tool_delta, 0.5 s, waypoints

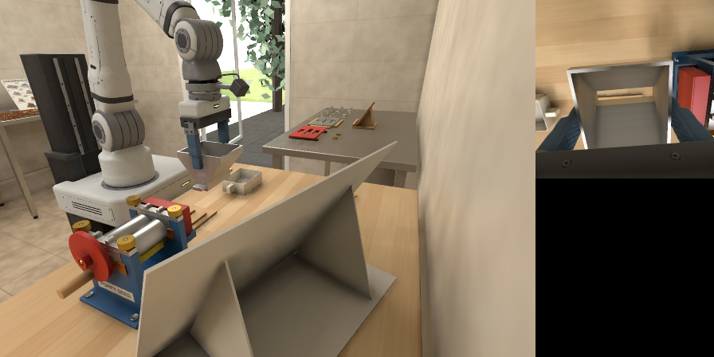R -125 192 579, 0 100 1, -43 1 -90, 88. Base. Camera 1245, -1 39 92, 100 2 0

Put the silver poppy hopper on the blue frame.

R466668458499500500490 B500500500
